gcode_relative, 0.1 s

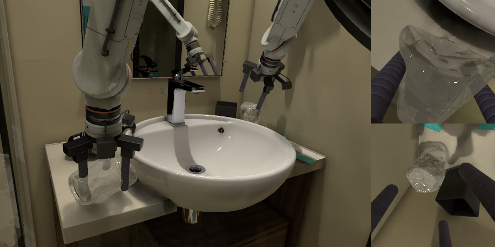R 777 -352 157, 49 -24 -84, -75 39 -54, 98. L 582 257 46, 19 -2 -98, -63 -77 -11, 77. Camera 44 382 361, 82 -49 -31, -50 -87 6

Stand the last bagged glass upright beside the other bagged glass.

T1 G91 G1 X-8.7 Y11.3 Z8.1 A1.3 B0.9 C2.6 S98.0
T2 G91 G1 X-0.2 Y-3.2 Z15.3 A-0.5 B1.0 C0.5 S67.9
